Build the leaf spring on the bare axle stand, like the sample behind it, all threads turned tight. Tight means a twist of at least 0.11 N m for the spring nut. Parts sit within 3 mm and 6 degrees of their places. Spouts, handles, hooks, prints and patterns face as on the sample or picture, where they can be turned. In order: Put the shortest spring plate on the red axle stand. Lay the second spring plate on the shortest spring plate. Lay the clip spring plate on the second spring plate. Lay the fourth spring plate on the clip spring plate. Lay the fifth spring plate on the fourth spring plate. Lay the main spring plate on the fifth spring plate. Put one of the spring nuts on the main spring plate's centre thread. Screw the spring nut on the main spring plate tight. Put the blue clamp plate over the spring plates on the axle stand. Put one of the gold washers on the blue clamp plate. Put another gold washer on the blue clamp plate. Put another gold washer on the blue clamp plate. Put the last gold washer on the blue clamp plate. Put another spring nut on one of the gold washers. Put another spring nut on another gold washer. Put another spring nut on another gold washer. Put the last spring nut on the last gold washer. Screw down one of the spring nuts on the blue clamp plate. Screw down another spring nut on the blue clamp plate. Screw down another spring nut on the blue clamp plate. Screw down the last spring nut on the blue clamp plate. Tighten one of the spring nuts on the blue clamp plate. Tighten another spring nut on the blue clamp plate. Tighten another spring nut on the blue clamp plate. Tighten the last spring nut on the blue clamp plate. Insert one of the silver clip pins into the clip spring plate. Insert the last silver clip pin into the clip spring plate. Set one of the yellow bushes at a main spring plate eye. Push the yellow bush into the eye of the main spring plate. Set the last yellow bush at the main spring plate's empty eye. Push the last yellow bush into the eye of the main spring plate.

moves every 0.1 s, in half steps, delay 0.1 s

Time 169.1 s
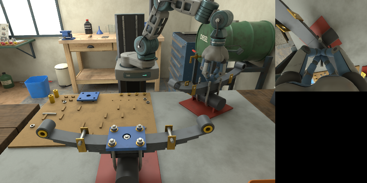C528 R586581437500600500411500454002t500489655i511500655m500510654r489500654e535497485

R499508503500610500500
R499508503500610500500
R501508502501602502500
R501508502501564502500
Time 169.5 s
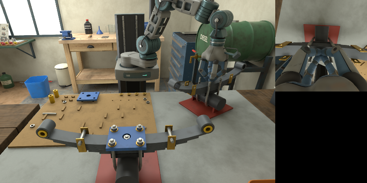C528 R586581437501600500405501532002t500489655i511500655m500510654r489500654e537497488

hold
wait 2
Rt500504498i492500496m500493496r507500496
R501508502500496500500t500498500i500500499m500501499r500500499
R501508502502492499500t500491502i508500502m500509502r492500502
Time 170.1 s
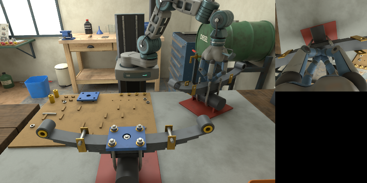C528 R586581437500600500413500549002t500489655i511500655m500510654r489500654e538497488

R500508500503484501500t500489503i511500503m500511503r489500503
R500506500501468502500t500489503i512500503m500510503
R500504500500448500500t500495501i513500504
R500500500499422498500t500499500i508500502
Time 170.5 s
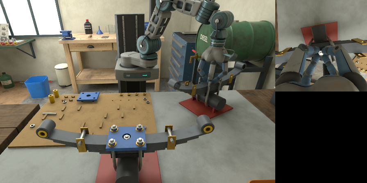C528 R586582437500600501408500538021t500479657i519500656m500519657r481500657e538497488

R500500500499402498500i503500501
R500502500500392500500i499500500m500502501
R500500500500392500500i497500499
R500500500500392500500
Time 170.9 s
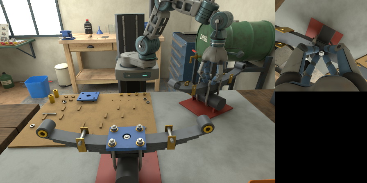C528 R586582437500600500404500473024t500478657i525500658m500522657r478500657e536497486

R499500498500392500500
R499500498500392500500i499500500
R500498500500392500500
R501500502500392500500
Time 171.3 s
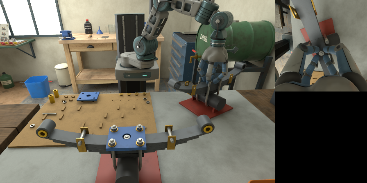C528 R586582437500600500453500412023t500479657i523500657m500521657r478500657e534497484

R500502500500392500500
R499502498500392500500
R500500500500392500500
R500500500500392500500
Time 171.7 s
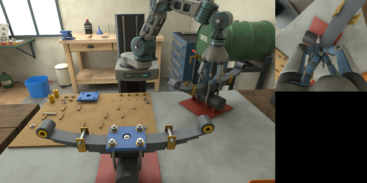C528 R586582437500600500531500405025t500478657i522500657m500522657r478500657e532498482

R500500500500392500500
R498498501500392500500
R498498501500392500500
R500500500500392500500
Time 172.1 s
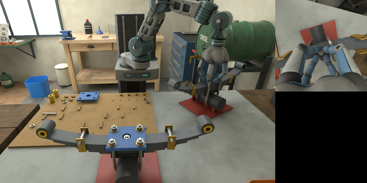C528 R586581437500600500590500456025t500478657i521500657m500522657r479500657e530498481

R502502499500394500500
R500502500500392500500
R500498500500392500500
R500498500500392500500
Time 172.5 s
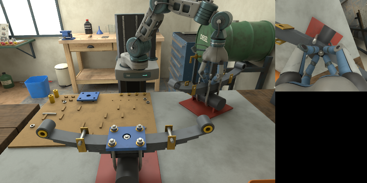C528 R586582437500600500594500534025t500478657i522500657m500522657r478500657e529499479

R500500500500392500500
R500500500500392500500
R498500501500392500500
R498500501499392498500
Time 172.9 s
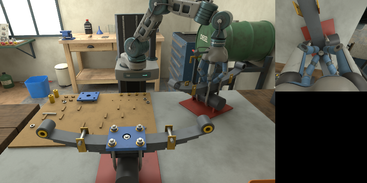C528 R586581437500600501541500591024t500479657i522500657m500521657r478500657e528501478

R500500500499392498500
R500500500500392500500
R500500500500400500500
R500500500500438500500
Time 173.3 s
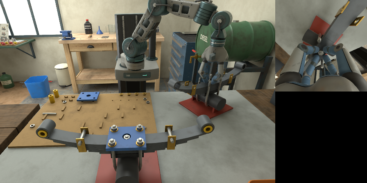C528 R586581437500600500463500593025t500478657i522500657m500522657r478500657e527502477

R498500501500476500500
R500500500
hold
hold
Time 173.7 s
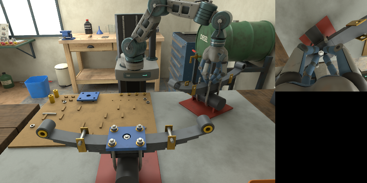C528 R586581437500600500438500579025t500478657i522500657m500522657r478500657e527502477

hold
hold
R500502500
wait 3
R498500501500504500500t500504500i495500500m500495500r504500500
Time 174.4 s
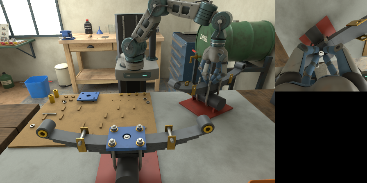C528 R586582437500600500439500579025t500478657i522500657m500522657r478500657e527502477

R500500500500512500500
R500500500500526500500t500505500i495500500m500495500r505500500
R500500500500542500500t500505500i495500500m500495500r505500500
R500500500500570500500t500500499i498500499m500499499r501500499
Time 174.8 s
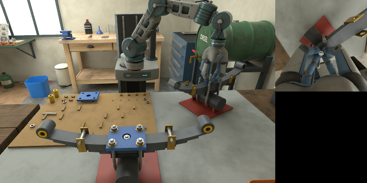C528 R586582437500600500450500587016t500482657i518500658m500517658r482500657e527502477

R500500500500596500500t500503498i493500496m500494497r506500497
R500500500500606500500t500507496i487500493m500488494r511500494
R500500500500608500500t500509496i485500492m500486493r514500493
R500498500500610500500
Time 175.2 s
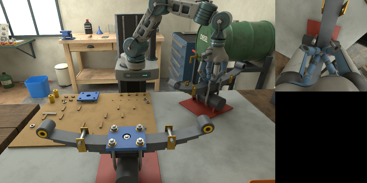C528 R586582437500600500517500599012t500484656i516500657m500515657r484500657e528501478

R500500500500610500500r513500493
R500500500500608500500t500504498i489500495m500491496r510500495
R500504500501608502500t500500501i496500498m500498499r502500499
R500506500501610502500t500500501i496500499m500498499r502500499
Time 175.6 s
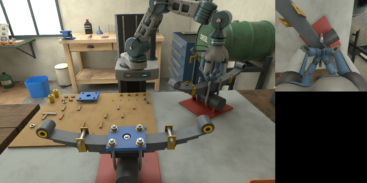C528 R586581437501600500583500556003t500488654i511500655m500510654r489500654e529499479

R498506501501610502500t500501500i495500498m500496498r504500498
R498508501500608500500t500502499i493500497m500494497r506500497
R500508500500608500500t500503499i492500496m500493497r508500497
R500508500503610501500t500504498i491500495m500492496r508500496
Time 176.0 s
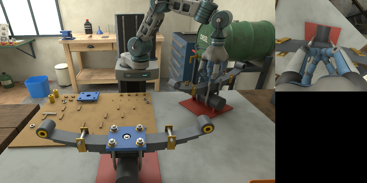C528 R586581437500600499598500478003t500489655i511500655m500511655r488500654e530498481

R500508500503610501500i490500494m500491495r509500495
R500508500500608500500i489500494m500490495r509500495
R498508501500608500500t500504498
R498508501501608502500i490500495
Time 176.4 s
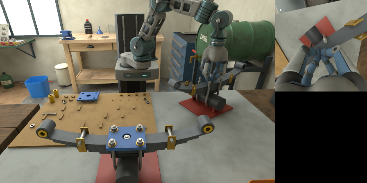C528 R586581437501600500552499414002t500489654i511500655m500510654r490500654e532498482

R498508501503608501500
R498508501501610502500m500491495
R499508503501610502500
R499508503501608502500
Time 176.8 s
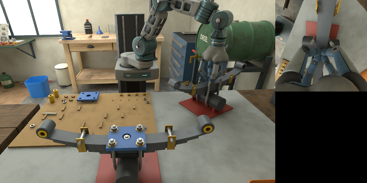C528 R586581437500600500473500404002t500489654i510500654m500510654r490500654e534497484

R499508503500608500500
R499508503500610500500t500495502i503500502m500503502r496500502
R499508503503610501500t500499500i498500499m500498499r502500499
R499508503503608501500t500503499i492500496m500492496r507500497
